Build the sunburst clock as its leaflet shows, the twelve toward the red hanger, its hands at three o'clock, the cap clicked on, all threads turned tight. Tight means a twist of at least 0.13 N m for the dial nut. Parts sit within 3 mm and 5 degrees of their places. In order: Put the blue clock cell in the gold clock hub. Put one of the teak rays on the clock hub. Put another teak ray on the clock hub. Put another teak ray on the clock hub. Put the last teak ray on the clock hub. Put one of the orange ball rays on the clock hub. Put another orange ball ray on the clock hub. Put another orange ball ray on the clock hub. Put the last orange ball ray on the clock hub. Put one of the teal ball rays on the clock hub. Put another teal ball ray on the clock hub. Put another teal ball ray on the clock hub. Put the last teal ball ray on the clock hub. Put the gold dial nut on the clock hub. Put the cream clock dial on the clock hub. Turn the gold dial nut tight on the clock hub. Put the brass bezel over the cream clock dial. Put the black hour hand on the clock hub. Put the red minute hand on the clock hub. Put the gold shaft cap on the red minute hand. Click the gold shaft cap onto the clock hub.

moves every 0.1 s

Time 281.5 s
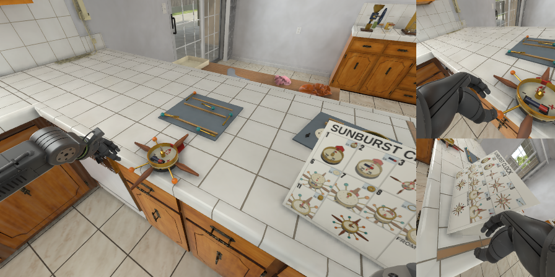C542 R657599255500600500474500597032t513517604i520561605m505562606r492534555l482532550e608510234 L418610352545588518553490416032t513483605i520439605m505438605r492466555l482467550e378571255 E486542

B501502500
B505509500
B510518499
B515527499
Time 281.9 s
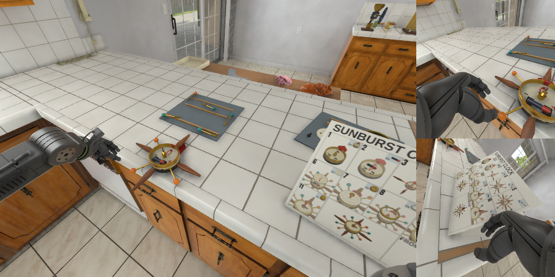C542 R656600256499600500474500597032t513517604i520561605m505562606r492534555l482532550e606510234 L417609352544588518553490416032t513483605i520439605m505438605r492466555l482467550e376571256 E486542

B519536498
L496502500 B523544498
B527550498
B530554498
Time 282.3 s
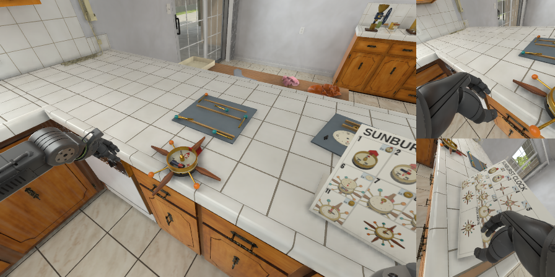C542 R656599255500600500474500597032t513517604i520561605m505562606r492534555l482532550e608510234 L418610352545588518553490416032t513483605i520439605m505438605r492466555l482467550e378571255 E486542

B531557498
B532559498
B532559497
B531557497
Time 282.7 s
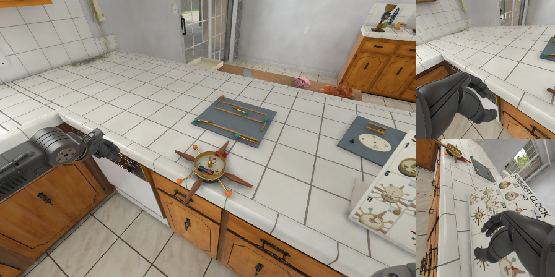C542 R657599255500600500474500597032t513517604i520561605m505562606r492534555l482532550e608510234 L418610352545588518553490416032t513483605i520439605m505438605r492466555l482467550e378571255 E486542

B529553498
B526549498
B523543498
B519535499
